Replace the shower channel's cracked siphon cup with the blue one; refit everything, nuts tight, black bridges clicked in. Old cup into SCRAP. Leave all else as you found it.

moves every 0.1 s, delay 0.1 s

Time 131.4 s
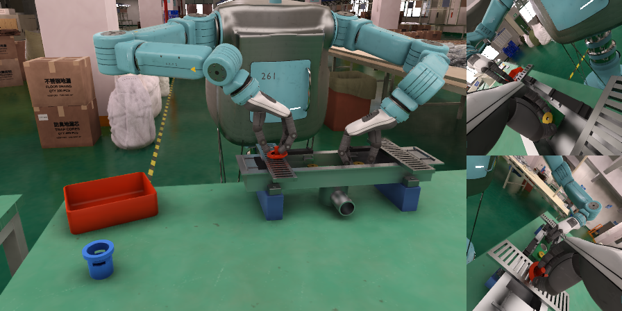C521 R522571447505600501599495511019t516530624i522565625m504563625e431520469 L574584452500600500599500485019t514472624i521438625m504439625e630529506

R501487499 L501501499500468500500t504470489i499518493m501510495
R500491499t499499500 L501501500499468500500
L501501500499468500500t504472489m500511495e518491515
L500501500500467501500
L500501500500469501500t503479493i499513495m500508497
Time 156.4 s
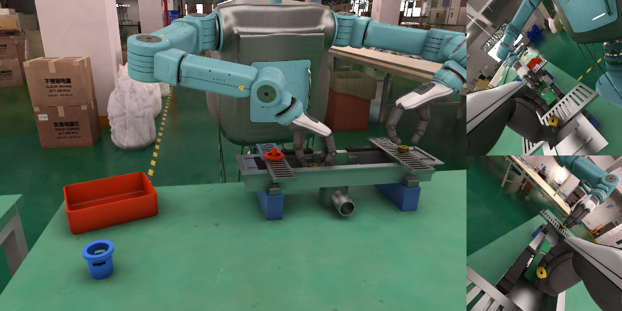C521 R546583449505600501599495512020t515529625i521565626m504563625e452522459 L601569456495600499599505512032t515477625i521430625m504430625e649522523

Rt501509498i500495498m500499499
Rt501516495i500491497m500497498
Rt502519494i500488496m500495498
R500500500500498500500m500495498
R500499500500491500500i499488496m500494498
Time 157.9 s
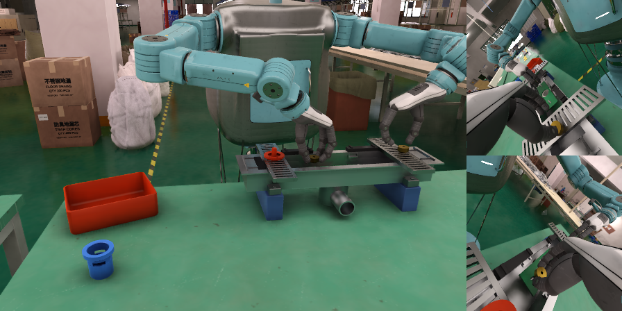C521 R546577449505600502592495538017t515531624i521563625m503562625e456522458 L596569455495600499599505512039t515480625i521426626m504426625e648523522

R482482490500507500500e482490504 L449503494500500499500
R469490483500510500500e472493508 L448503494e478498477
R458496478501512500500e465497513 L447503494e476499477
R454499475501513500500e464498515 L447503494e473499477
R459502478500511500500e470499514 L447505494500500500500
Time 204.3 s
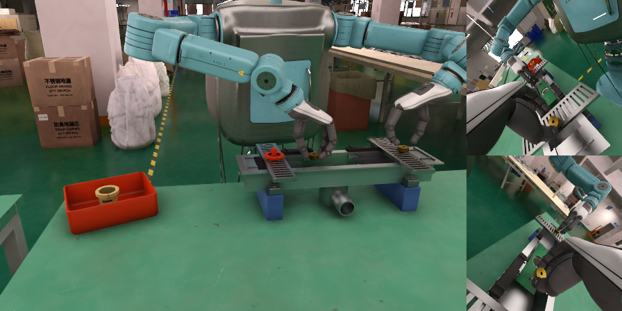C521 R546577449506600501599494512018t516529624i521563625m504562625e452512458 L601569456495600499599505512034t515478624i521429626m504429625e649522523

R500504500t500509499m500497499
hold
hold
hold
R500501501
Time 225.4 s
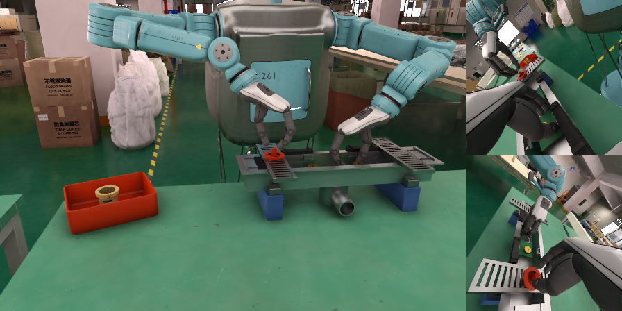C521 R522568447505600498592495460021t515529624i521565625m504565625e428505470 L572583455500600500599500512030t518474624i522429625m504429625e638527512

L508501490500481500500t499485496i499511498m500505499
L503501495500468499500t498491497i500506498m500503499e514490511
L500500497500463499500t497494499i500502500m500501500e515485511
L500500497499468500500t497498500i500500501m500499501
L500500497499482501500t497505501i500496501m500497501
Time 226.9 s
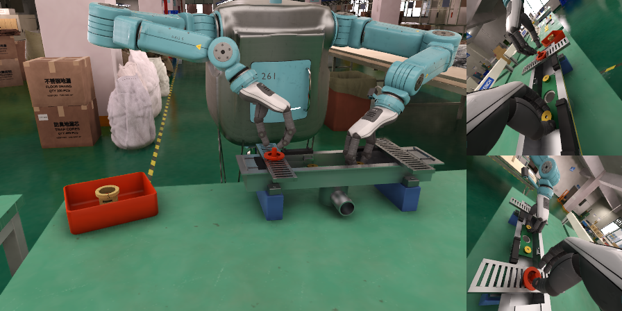C521 R522568447505600498592495460021t515529624i521565625m504565625e428505470 L575584453500600500587499549017t517468623i520435624m504437623e643524516

L499500499500533500500
L498500499500533500500
L498500499500532500500
L498500499500532500500e475500481
L498500500500528500500
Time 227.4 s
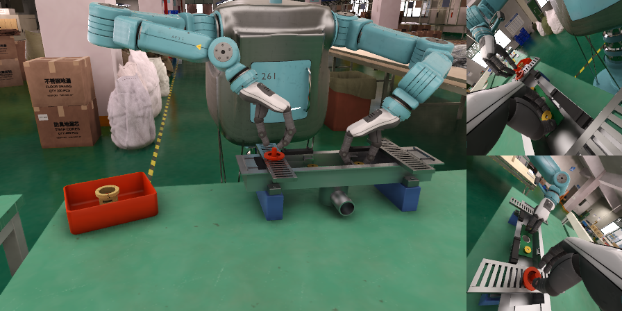C521 R523568447505600498592495460021t515529624i521565625m504565625e428505470 L575584452500600500600500494017t519467623i520435624m504437623e635528509

L498500500500517500500t498474489i500518494
hold
hold
Lt497478491i500515495m501503499
L498499500t499490497i500507498m500501499
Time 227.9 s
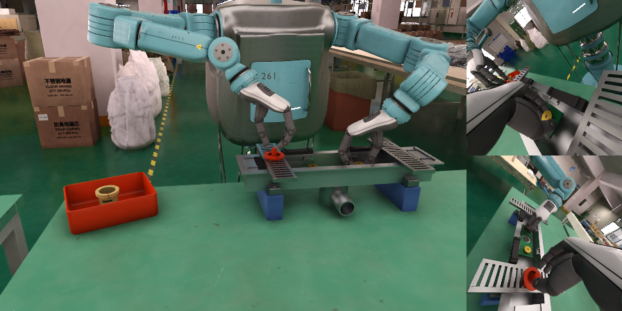C521 R523568447505600498592495460021t515529624i521565625m504565625e428505470 L575584452500600500597500474017t519467623i520435624m504437623e629528505

Lt501500500i500499500m500499500
Lt500501500
Lt500501500i500498500m500498500
hold
Lm500499500
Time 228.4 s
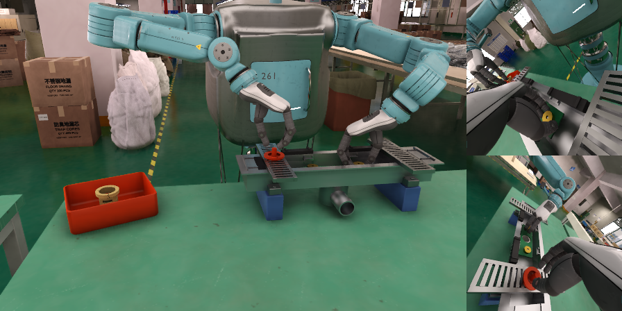C521 R522568447505600498592495460021t515529624i521565625m504565625e428505470 L575584452500600500596500474022t520471624i521433625m504436623e628528505

L500500500500497500500i500501500m500501500
L500500500500483500500t499499499i500503500m500501500
L500500500500467500500t499498499
L500500501500459500500e530493522
L500500501500458501500
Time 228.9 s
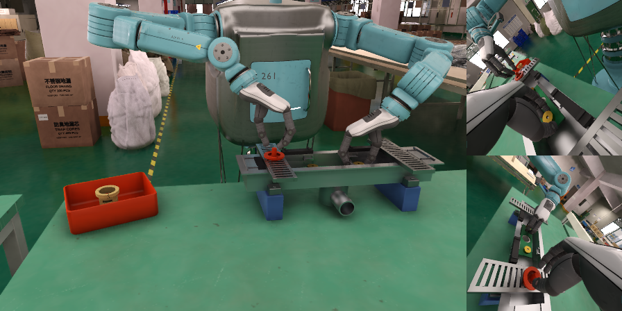C521 R522568447505600498592495460021t515529624i521565625m504565625e428505470 L575584452501600500600499505022t518471623i521434625m504436623e634528509

L500500500500458501500
L500500500500461501500t498502500i500498500m500498502
L499500500500474501500t498503501m500501502
Li500498501
L500501500i500498501m500504501
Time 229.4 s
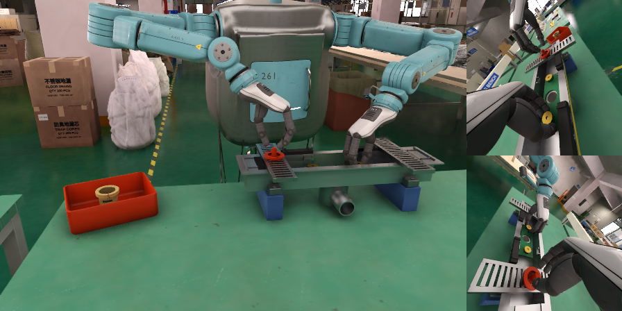C521 R522568447505600498592495460021t515529624i521565625m504565625e428505470 L574584452500600500580500560025t515474624i521433625m504435625e643522516

Lm500505500
Lm500505500
Lt500494499i500504499m500502499
Lt501482495i500512496m501505497
Lt503472490i499519494m501509495
L500501500500511500500t503471489i499518494m501511495
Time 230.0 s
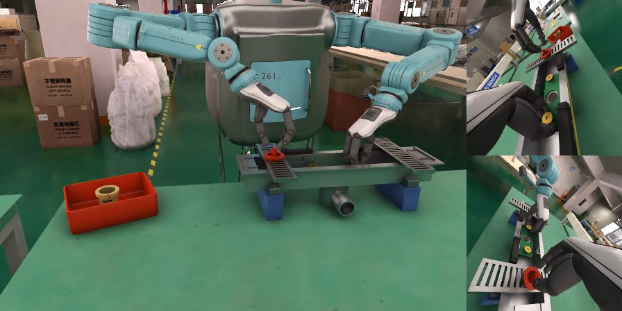C521 R522568447505600498592495460021t515529624i521565625m504565625e428505470 L574584452500600500579500561019t515471624i521436624m504438625e644522516

L500500499500524500500t503475491i499516495
L500500499500530500500t503472489i499517494m500512495
L500501500500532500500t501474490i500516494m500510496
L499500501500532500500t497480493i500513496m500507497
L499500501500532500500e479503482
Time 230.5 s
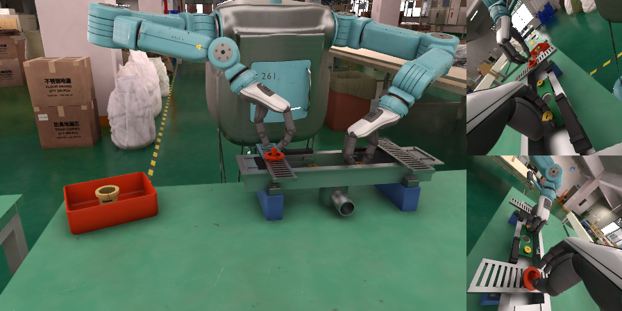C521 R522568447505600498592495460021t515529624i521565625m504565625e428505470 L575584452500600500596500526015t520469624i520436625m503441624e639526513

L499500501500533499500t495477491i500515494m501507497
L499500501500532499500t495474489i500518493m501508496
L500500501500521500500t495473489i500519493
L500500501i499518493
hold
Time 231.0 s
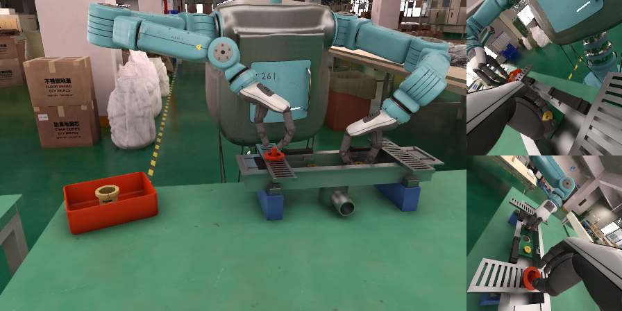C521 R522568447505600498592495460021t515529624i521565625m504565625e428505470 L575584452499600500597501475015t520469624i522437625m503442624e629528505

hold
Lt494473488
Lt496484495i500510497m501505498
L500500501499501499500t500499500i500501500m500501500
R500502500 L500499501t500501500i500499500m500499500
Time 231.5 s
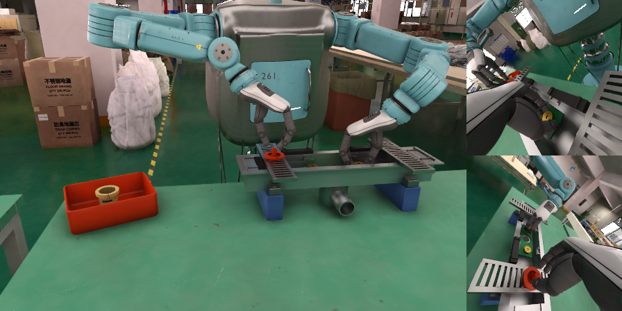C521 R522568447505600498592495460021t515529624i521565625m504565625e428505470 L575584452499600500597501474016t520469624i521437625m503441624e629528505

R500505500 Lt500501500i500498500m500498500
R500508501 Lt499501500i500498500m500498500
R500509501 Lt500502500i500498500m500497500
R500508500 L500500500t500502500i500498500m500497500
Li500500499m500497500
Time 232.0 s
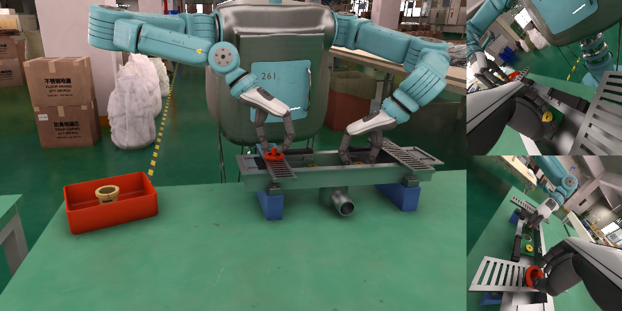C521 R522571447505600498592495460021t515529624i521565625m504565625e428507470 L574583452500600500596500473021t520472624i521434625m503439625e629527505

Lt499501500i500502500
Lt497501500i500501500m501496500
Rt500505500i500496500m500496500 Lt496501500i500499501
hold
Rt500505500i500496500m500495500
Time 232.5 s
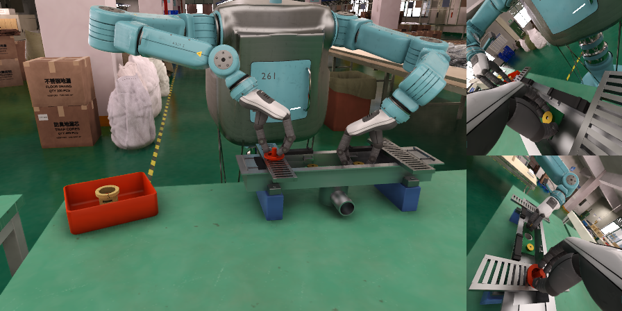C521 R522572447505600498592495460019t515530624i521564625m504564625e429507470 L574584452500600500596500473026t518474624i521434625m504433625e629527505

Rt500504500i500496500m500495500 Lt499500500i500499500m500499500
Rt500504500i500496500m500495500
Rt500504500i500496500m500495500
Rt500504500i500495500m500495500 Lt499500500
Rt500499500i500501500m500495500
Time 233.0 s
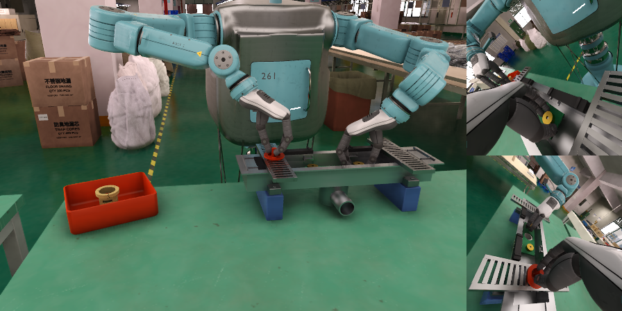C521 R522572447505600498592495460006t515536625i521559625m504556625e429507470 L575584452500600500596500473028t516474624i521432625m504432625e629527505

Rt500502500i500498500m500499500
Rt501506498i500496498m500500499
Rt501509497i499494498m500499498
hold
Rt501507498m500498499 L500496500
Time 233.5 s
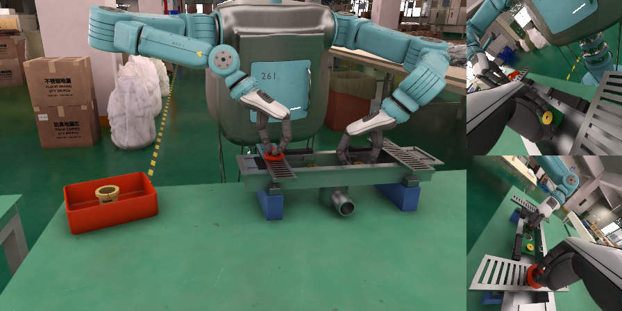C521 R522572447505600498592495460003t515538624i521557625m504554625e429507470 L575584452500600500596500474028t515474624i521432625m504432625e629527505

L500488500
Ri500494498 L500483500500497500500t500499500i500501500
L500484500500492500500t500495499i500503499m500501500
Rt501507498 L500486500500487501500t500499500i501500500m500500501e513491507
L500488500500483501500t500496500i500502500m500501500
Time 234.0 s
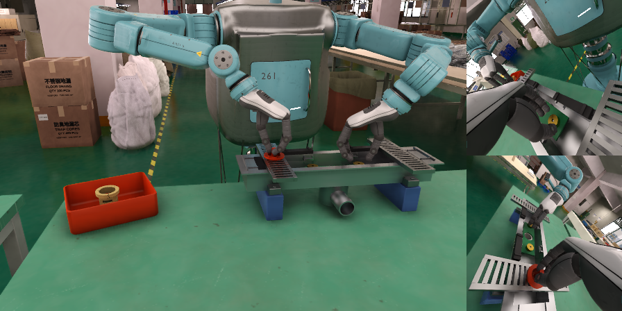C521 R522572447505600498592495460003t515538624i521557625m504554624e429507470 L574578452500600499598500478026t515473624i521433625m504432625e631525505

Rt501508498 L502490501500481501500t500502501i500499501
L505491503500481501500
R500498500i499494498 L508492505500482501500
R501493501i499493498 L509495505500482501500
R507490501500502500500 L509497505499482501500
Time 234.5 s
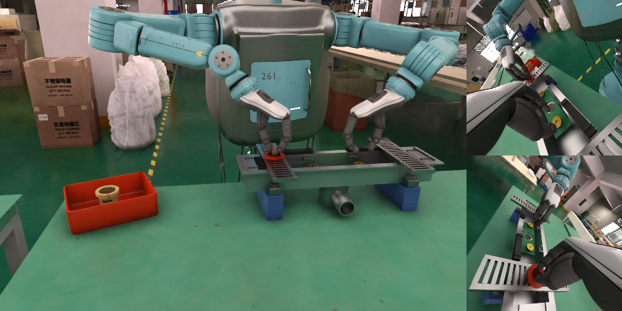C521 R522571447505600498592495460003t515538624i521557625m504554625e429507470 L576572453499600499599501511026t515473625i521433626m504433625e640521512

R519492502500506500500 L508498504499481500500e515491515
R533496503500509500500t501509497 L507499503500481500500e513490514
R544500504500511500500 L506499503500481501500e512492513
R550500504500512500500 L507500503500481501500e511494513
R553500505500512500500 L507499503500480501500e510493513
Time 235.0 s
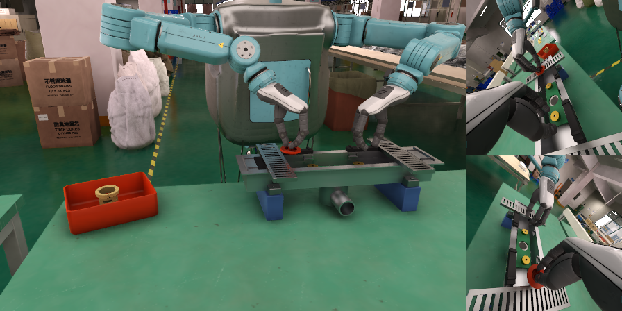C521 R535568448504600498586495450002t515538624i521557626m504554625e440506463 L580571455499600498590502544026t515473625i521433626m504433625e647518520

R550501505500512500500 L507499504500480501500
R543504505499512499500 L507500505500481501500
R532510503499511499500e541508494 L507500504499481501500
R518519502500508499500 L507499504499480500500
R506524501500506500500 L509499505500480500500
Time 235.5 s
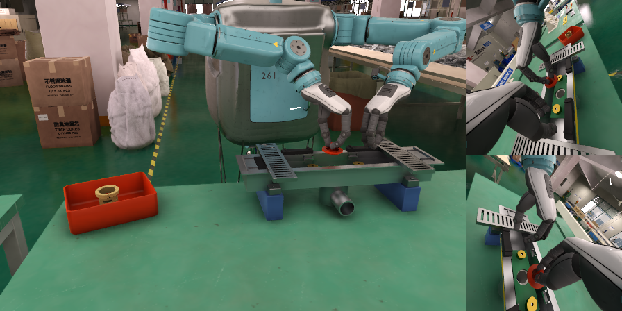C521 R558570451504600496574495433002t514538624i521557626m504554625e467509456 L584571457498600496569504572026t515473625i521433626m504433625e652515527

R500522500 L509500505500480501500
R499515500 L509500505500481501500
R500508500 L509500505500481501500
L509500505500481501500
L509500504500481500500
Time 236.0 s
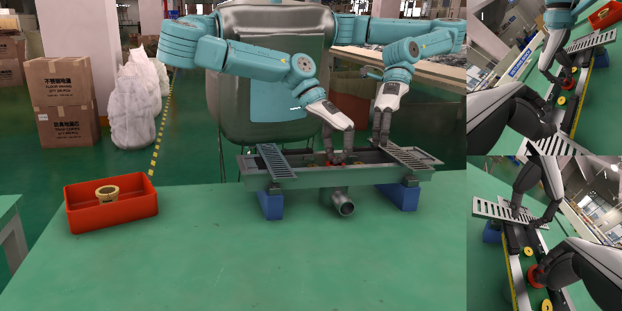C521 R560579451504600496570495429002t514538624i521557626m504554625e471515456 L589571460499600496540505592026t515473625i521433626m504433625e655516531

L507500503499484500500
L504500502
L501500501500498500500
L500500500
hold
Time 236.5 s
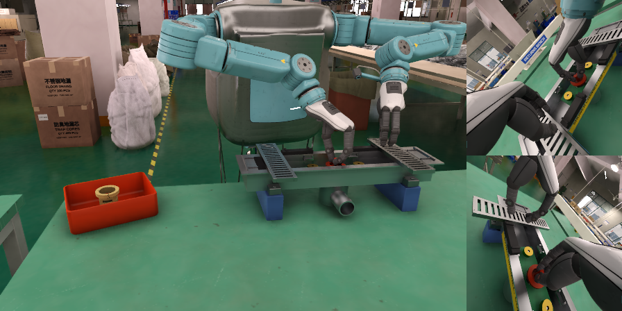C521 R560580451504600496570495429002t514538624i521557626m504554625e471515456 L592571461499600494519506598026t515473625i521433626m504433625e655517533

hold
R500502501500500498500
R501504501501500497500
R501505501501500497500
R500505500i500492497m501498500
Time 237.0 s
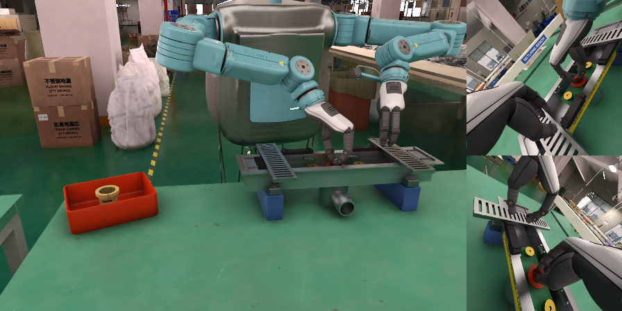C521 R560581451506600497570493429002t514538624i521557626m504554625e470516456 L591571461499600495520505598026t515473625i521433626m504433625e655517532

R500504500
R500502500
hold
hold
R500501500t500505499i499496499m500499500
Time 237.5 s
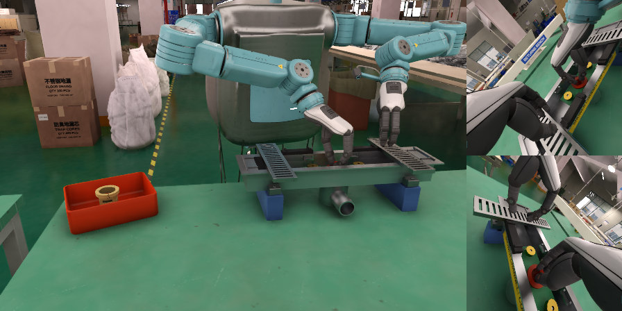C521 R560582451507600497570493429002t514538624i522557625m504554625e469517456 L591571461499600495520505598026t515473625i521433626m504433625e655517532

R500502500t500501500i500499500m500499500
R500502500t500499500i500501500m500501500
Rt500499500i500501500m500502500
R500502500t500498500i500502500m500503500
Rt500497500i500503500m500504500
R500499500t501492499i500509499m500511500
R500497500t501489500m500511500
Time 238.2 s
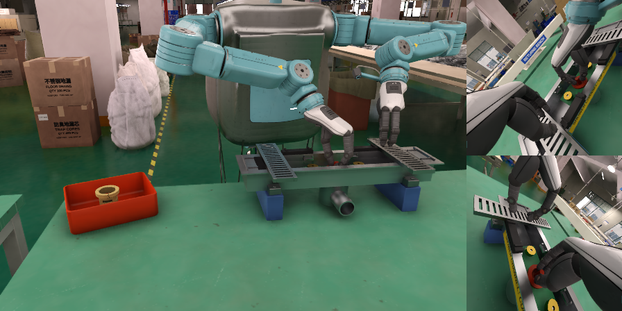C521 R560582451507600497570493429009t514535624i522560626m504558625e469518456 L591571461499600495520505598026t515473625i521433626m504433625e655517532

Rt501490500i500505500m500507500
Rt500497500
hold
Rt500502500
hold
R500495500t500499500m500501500
R500487500t500499500e500488499
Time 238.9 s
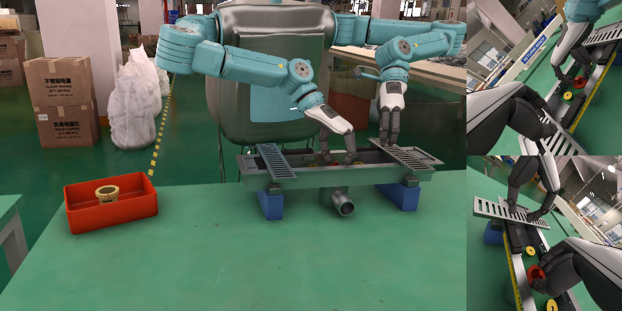C521 R560581451507600497570493429025t515527624i522567625m504567625e469517456 L591571461499600495520505598026t515473625i521433626m504433625e655517532

R498481501500503500500 Le500496499
R495480502500508500500
R491483504501513499500
R487491506501515499500
R483496507501516499500 L500496500
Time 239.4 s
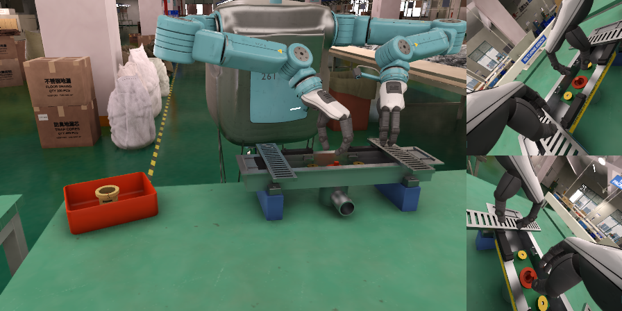C521 R558573452508600497560493420026t515526624i522567625m504568625e469512456 L591571461499600495520506598026t515473625i521433626m504433625e655516532

R479498508501517499500 L500489500
R477499509501519499500 L495489502500497501500
R476500509501519499500e499501501 L488497504501490502500
R477501509501519499500 L482506506501485504500
R479500508502519499500 L479509506500483504500
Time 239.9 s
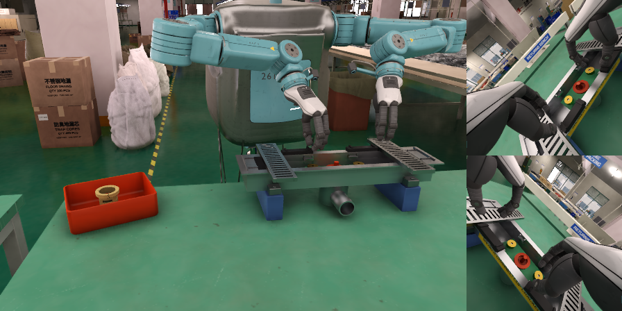C521 R546572457509600496531493405026t515526624i522567625m504568625e467514456 L588568462497600495510505599026t515473625i521433626m504433625e654515530

R482501507502516500500 L481510506500484504500
R484502506501510500500 L484509505500487503500
R489502505 L489507504500492502500
R495501503
R499500501500500501500
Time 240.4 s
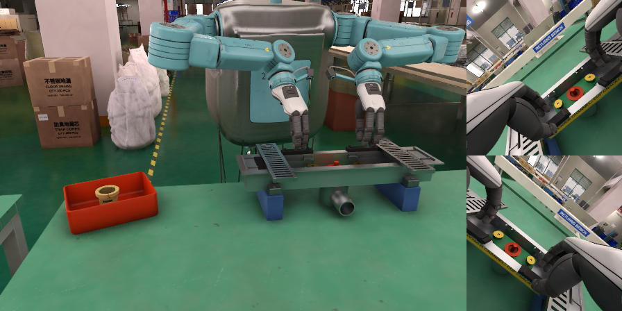C521 R538572460510599496512495401026t515526624i522567625m504568625e465516456 L580572465493600494488505599026t515473625i521433626m504433625e648521522

R500500500
hold
hold
R500505500 L500505499500499501500
R501510500 L500510499
R501512500 L499512500500499501500
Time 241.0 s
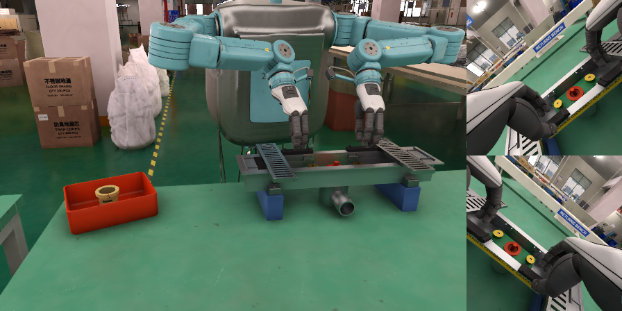C521 R538573460509600496512495401026t515526624i522567625m504568625e465516456 L580573465493600494487505599026t515473625i521433626m504433625e648522522

R500511500 L499511500500499502500
R500507501
Re500498499 L500502500
hold
R500500500t500503500i499497500m500497500 Lt500496500i500504500m500502501
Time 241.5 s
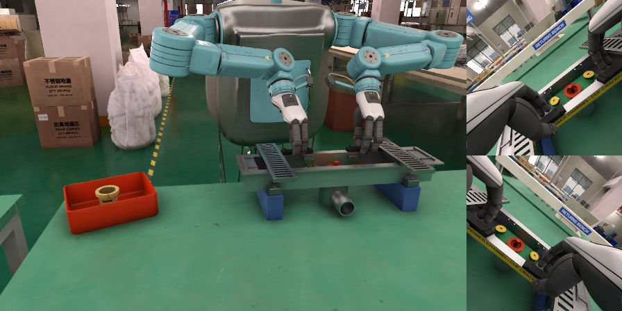C521 R538578460509600496512495401026t515526624i522567625m504568625e466518456 L580577465490599494486505599026t515473625i521433626m504433625e648525522

Rt500505500i499495500m500495500 L500500500t500494500i500506500m500504501
Rt500505500i500495500m500495500 Lt500494500i500506500m500505500
Rt500504500i500495500m500495500 Lt500495500i500506500m500506500
Rt500504500i500495500m500495500 Lt500499500i500507500m500506500
Rt500499500i500494500m500495500 Li500501499m500503499
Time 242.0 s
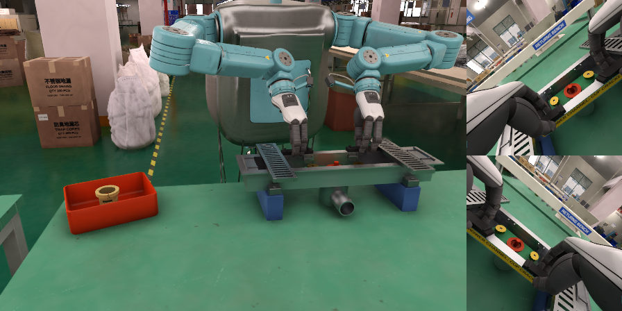C521 R538578460509600496512495401016t515531624i521562626m504562625e466518456 L580577465490599494486505599015t515468625i521439626m504438626e648525522

Rt500504499i500497499m500499499 Lt501491497i500505497
Rt501512496i500494497m500498498 Lt501482494i500508496m500502498
Rt502519494i499491496m500497498 Lt502478493i499512496m501505498
Rt502519494i499490496m500495498 Lt502481494i499513496
R500499500500499499500i499489496m500494498
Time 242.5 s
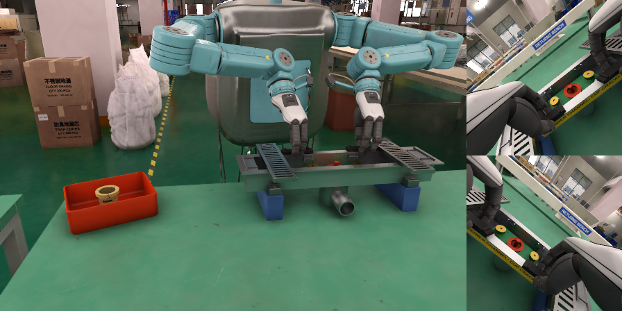C521 R538578460509600496512495401012t515532624i521559625m504560625e466518456 L580577465490599494486505599012t515467624i521440625m504439625e648525522

R500496500500496499500 L500496500499503500500m500506497
R500493499500493500500 L500492499499508500500e504490504
R501492498500488500500 L500492498500513500500
R501493498500484500500 L500494498501517500500
R502495497500482500500 L499496496500519500500
